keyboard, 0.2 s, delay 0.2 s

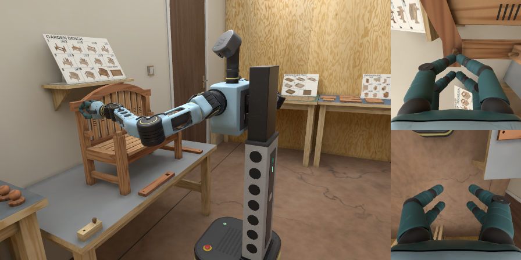R 273 351 1713, 0 100 0, -86 0 51, 44, tips 19 -30 131, 19 30 131, -19 30 131, -19 -30 131. L -551 215 1200, -88 -1 48, -1 100 0, 0, tips 19 7 131, 19 -6 131, -19 -7 132, -19 7 131. Base. Camera 648, -1 27 96, 100 3 0

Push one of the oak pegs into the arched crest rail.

L> a3 w2 ring 0 -1 0
